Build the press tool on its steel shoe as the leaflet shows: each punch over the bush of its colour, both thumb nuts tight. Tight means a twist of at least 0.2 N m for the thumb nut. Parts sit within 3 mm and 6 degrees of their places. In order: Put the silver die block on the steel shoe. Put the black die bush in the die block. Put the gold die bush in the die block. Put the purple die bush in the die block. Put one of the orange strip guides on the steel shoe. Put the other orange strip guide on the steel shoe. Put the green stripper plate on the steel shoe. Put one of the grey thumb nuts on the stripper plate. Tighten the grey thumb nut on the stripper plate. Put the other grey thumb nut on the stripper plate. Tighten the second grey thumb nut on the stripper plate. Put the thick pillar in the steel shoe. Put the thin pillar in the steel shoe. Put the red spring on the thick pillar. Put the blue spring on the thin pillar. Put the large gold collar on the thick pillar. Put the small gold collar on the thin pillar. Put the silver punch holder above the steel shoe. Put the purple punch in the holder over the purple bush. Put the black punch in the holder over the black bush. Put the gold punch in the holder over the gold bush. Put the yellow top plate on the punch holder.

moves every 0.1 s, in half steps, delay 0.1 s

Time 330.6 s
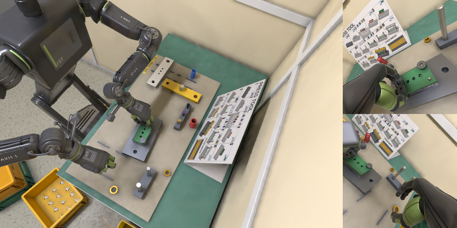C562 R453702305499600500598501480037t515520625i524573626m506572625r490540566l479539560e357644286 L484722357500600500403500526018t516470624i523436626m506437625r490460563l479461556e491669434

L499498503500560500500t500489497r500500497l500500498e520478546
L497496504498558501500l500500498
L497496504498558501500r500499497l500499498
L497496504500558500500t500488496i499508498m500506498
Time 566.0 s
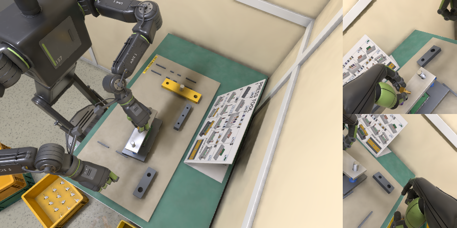C562 R457698290500600500597500475026t516519607i517575608m506544574r490540566l479539559e358640286 L484702342502600500420501560008t516466624i524443626m506444625r490457555l478458550e490636427

hold
Lr500501501
hold
hold
L499502503
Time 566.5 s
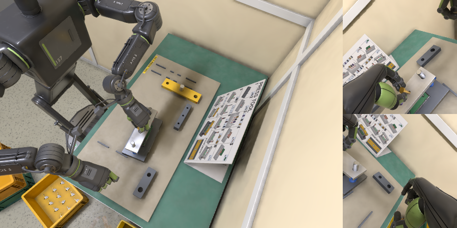C562 R457698290500600500597500475026t516519607i517575608m506544574r490540566l479539559e358640286 L484703342502600500420501560008t516467624i524443625m506444625r490458558l479459552e490636427

L501506502
L501510502
L499512503
L499514503e496504493
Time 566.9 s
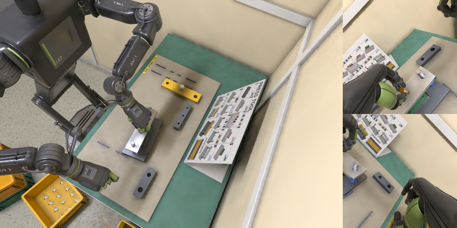C562 R457698290500600500597500475026t516519607i517575608m506544574r490540566l479539559e358640286 L484705342502600500420501560008t516467624i524443625m506444625r490458558l479459552e490637427

L499516503
L499514503
L500514504
L500512504
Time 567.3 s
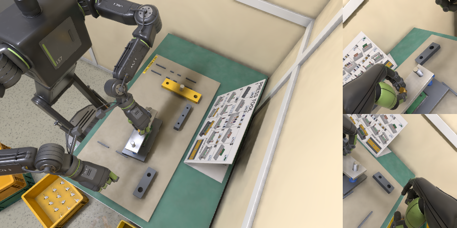C562 R457698290500600500597500475026t516519607i517575608m506544574r490540566l479539559e358641286 L484708342502600500420501560008t516467624i524443625m506444625r490458558l479459552e489639426

L499508503
hold
Lt500493499i499504499r500500501l500500501
hold
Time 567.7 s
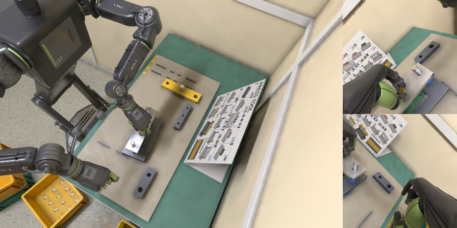C562 R457698290500600500597500475026t516519607i517575608m506544574r490540566l479539559e358641286 L484710342502600500420501560008t516467624i524443625m506444625r490458558l479459552e490640426

hold
Lt500495499i499504499
Lt500499500i500501500m500501500
Lt500501500i500499500m500499500
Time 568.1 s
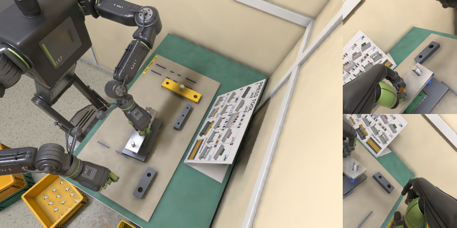C562 R457698290500600500597500475026t516519607i517575608m506544574r490540566l479539559e358641286 L484710342502600500420501560009t515467625i524443626m506443625r490458559l478459553e490640426

Lt500503500i500497500m500497500
Lt500505500i500495500m500495500
Lt500510499i500489499m500488499r500501503l500500502
Lt500510499i500492499m500491500r500502503
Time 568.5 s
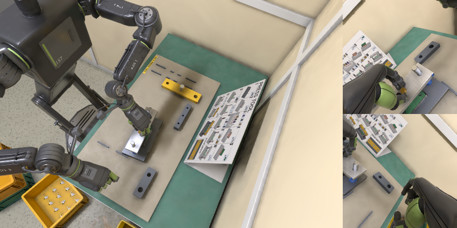C562 R457698290500600500597500475026t516519607i517575608m506544574r490540566l479539559e358641286 L484710342502600500420501559017t515471625i524438626m506439626r490458559l478459553e490640426

Lt500505500m500495500r500502504l501502503
Lt500499500r500501503l500502504
Lt500497500l500502503
Lr500500502l500500502
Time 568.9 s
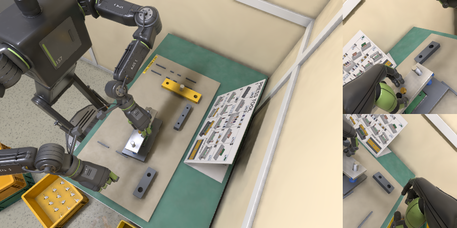C562 R457698290500600500597500475026t516519607i517575608m506544574r490540566l479539559e358641286 L484710342502600500420501559030t515477624i524431625m506432625r490461564l479461558e490640426

Ll500500501
hold
L499494503r500499501
L499474503
L502456504
L500468504
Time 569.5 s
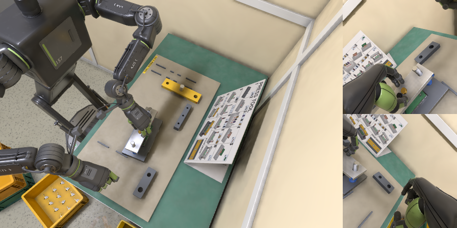C562 R457698290500600500597500475026t516519607i517575608m506544574r490540566l479539559e358641286 L484708342502600500420501560028t515475624i524431625m506432625r490460566l478461559e490639426

L497488504
hold
hold
L509484513500506500500t500506500i500493500m500493500
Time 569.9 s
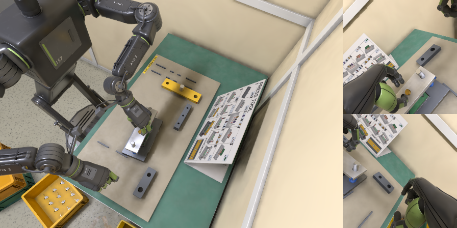C562 R457698290500600500597500475026t516519607i517575608m506544574r490540566l479539559e358641286 L484704342502600500420501559028t515475624i524431625m506432625r490460566l478461559e490637427

L518468527500512500500t500518500i500482500m500481500
L529460541499520503500t500521500i500479500m500479500e519474557
L536462551500526504500
L540474558501530502500
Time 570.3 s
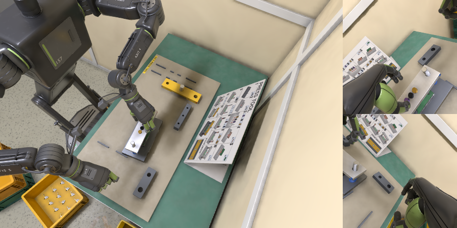C562 R457698290500600500597500475026t516519607i517575608m506544574r490540566l479539559e358641286 L488699346501600500425501566060t515490624i524415625m506415626r490460566l478461559e492633435

L541490560500530500500
L542496562498532501500
L540498563500532500500e509504582
L539498566500532500500e505502578
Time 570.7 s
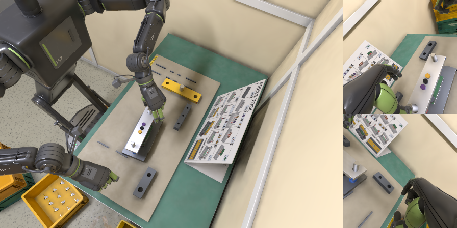C562 R457698290500600500597500475026t516519607i517575608m506544574r490540566l479539559e358641286 L497696359500600500443500582073t515497624i524409625m506409625r490460566l478461559e497633454

L539496566500532500500e500506576
L540498567500532500500e497512571
L539500566500532500500e494516565
L538500564500532500500e493518559
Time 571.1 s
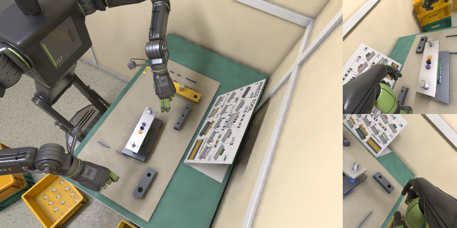C562 R457698290500600500597500475026t516519607i517575608m506544574r490540566l479539559e357641286 L506696373500600500464500593073t515498624i524409625m506409625r490460566l478461559e497634471

L536504565500532500500
L537508566500532500500
L537516566500532500500
L535516563500532500500
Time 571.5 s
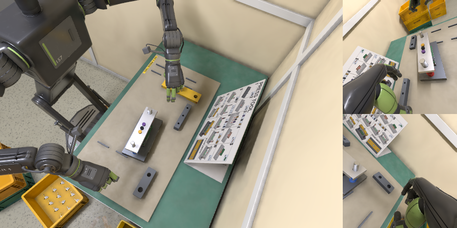C562 R457698290500600500597500475026t516519607i517575608m506544574r490540566l479539559e357641286 L515697387500600500487500599073t515498624i524409625m506409625r490460566l478461559e495640484

L535518561500532500500
L533520557502534499500
L534520555502534499500e499518503
L532524551500532500500e501516497
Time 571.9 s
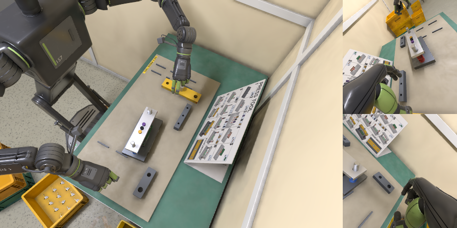C562 R457698290500600500597500475026t516519607i517575608m506544574r490540566l479539559e357641286 L522701400500600500512500599073t515498624i524409625m506409625r490460566l478461559e494647490

L530532548500530500500
L526548543500528500500
L523560538502528499500
L517560530501522497500
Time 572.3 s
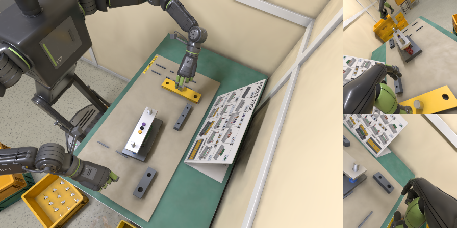C562 R457698290500600500597500475026t516519607i517575608m506544574r490540566l479539559e357641286 L529709410499600500534501594073t515498624i524409625m506409625r490460566l478461559e494651489

L510546520499516498500
L504524512
hold
L498498501
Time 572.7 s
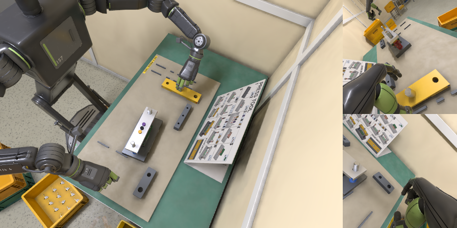C562 R457698290500600500597500475026t516519607i517575608m506544574r490540566l479539559e357641286 L532720414500600500546501589073t515498624i524409625m506409625r490460566l478461559e494657486

hold
hold
L498498501
L497498499
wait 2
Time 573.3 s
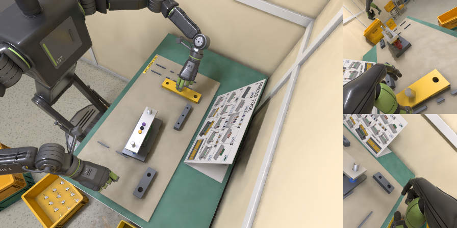C562 R457698290500600500597500475026t516519607i517575608m506544574r490540566l479539559e357641286 L532720414500600500545500589073t515498624i524409625m506409625r490460566l478461559e494657486

hold
L497504504
L497514504
L498524505
L498532505e500510491
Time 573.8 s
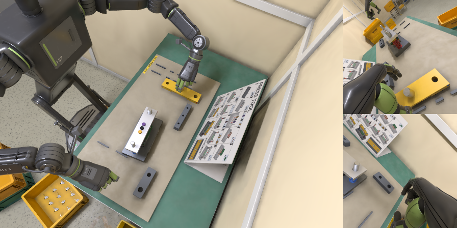C562 R457698290500600500597500475026t516519607i517575608m506544574r490540566l479539559e357641286 L532722414500600500545500589073t515498624i524409625m506409625r490460566l478461559e494658486

L497536504
L496536502
L496536502
L498532501
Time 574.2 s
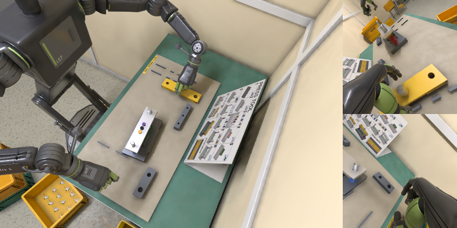C562 R457698290500600500597500475026t516519607i517575608m506544574r490540566l479539559e357641286 L532730415500600500545500589073t515498624i524409625m506409625r490460566l478461559e494661484

L499526503
L498516501
L498508501
hold
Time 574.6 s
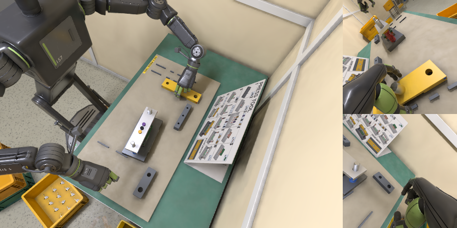C562 R457698290500600500597500475026t516519607i517575608m506544574r490540566l479539559e357641286 L532736415500600500545500589073t515498624i524409625m506409625r490460566l478461559e494664483

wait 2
L499498503t500493500i500506500m500505500
L500500504
Lt500494500i500506500m500505500
Lt500495500i500506500m500505500
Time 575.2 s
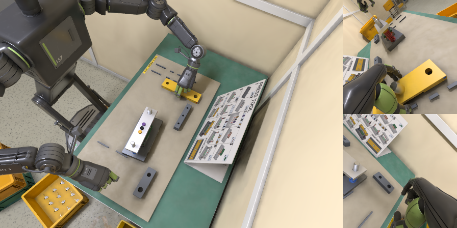C562 R457698290500600500597500475026t516519607i517575608m506544574r490540566l479539559e357641286 L532736415500600500545500589064t515493624i524413625m506413625r490460566l478461559e494664483

Lt500495500i500506500m500505500
Lt500495500i500501500m500505500
Lt500496500m501500500
Lt500496500m500499500
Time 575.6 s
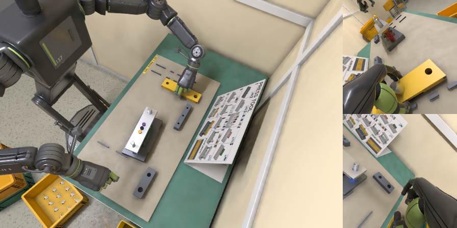C562 R457698290500600500597500475026t516519607i517575608m506544574r490540566l479539559e357641286 L532736415500600500545500589054t515488624i524418625m506418625r490460566l478461559e494664483

Lt500499500i500501500m500501500
Lt501487499i499508500m500509499r500500499l501499499
Lt502474495i499515499m500516497r500500497l501499498
Lt503464490i498520497m499520494l501500497
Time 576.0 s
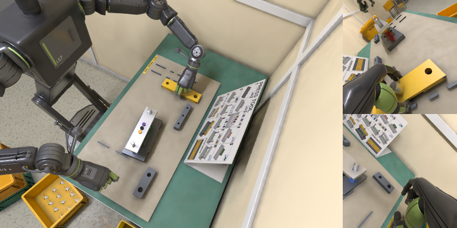C562 R457698290500600500597500475026t516519607i517575608m506544574r490540566l479539559e357641286 L532736415500600500545500589051t515485624i524418625m506418626r490460565l479461558e494664483

Lr500500497l500500497
Lt503463489i498520496m499520494r500500497
Lr500500497l500499498
Lr500500497l501499498
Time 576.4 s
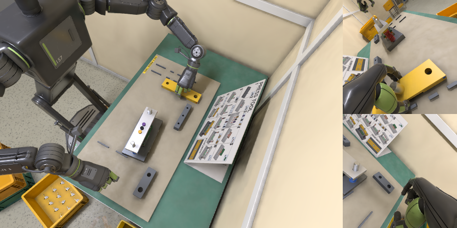C562 R457698290500600500597500475026t516519607i517575608m506544574r490540566l479539559e357641286 L532736415500600500546500589049t515484624i523419625m506419625r490460561l479460555e494665483

L498498501500500500500
Lr500499497l500499498
hold
L499496503
L499492503i499520497r499499499l500499499
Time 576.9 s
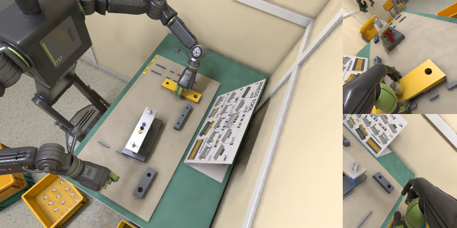C562 R457698290500600500597500475026t516519607i517575608m506544574r490540566l479539559e357641286 L532736415500600500546500589049t515484624i523419625m506419625r491459557l479459552e494664483

L499488503
L498482501
L496478500r500499499
L496478502
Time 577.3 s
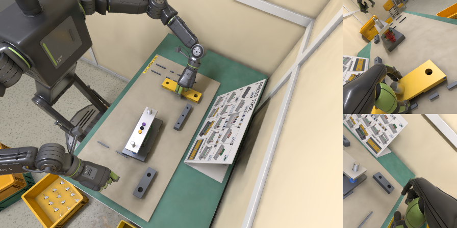C562 R457698290500600500597500475026t516519607i517575608m506544574r490540566l479539559e357641286 L532735415500600500546500589049t515484625i523419625m506419625r490458557l478458551e494664483

L498478501
L500482500
L498488501
hold
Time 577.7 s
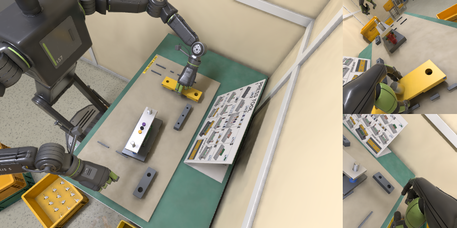C562 R457698290500600500597500475026t516519607i517575608m506544574r490540566l479539559e357641286 L532732415500600500546500589049t515484625i523419625m506419625r490457556l478458551e494663484

hold
L498494501
hold
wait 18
L498480501500498500500
